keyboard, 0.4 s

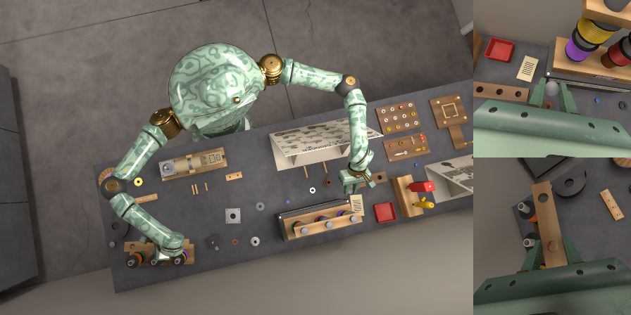R -329 1203 -221, -52 84 -18, -4 18 98, 39. L 492 1204 3, 10 77 -63, -99 -1 -17, 26. Base. Camera 1405, 1 99 12, 100 -1 0

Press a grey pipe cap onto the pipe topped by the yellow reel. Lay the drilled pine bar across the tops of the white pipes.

R> d2 e1 x10 L> a14 r11 w2 q2 x25 B 0 1 0.0
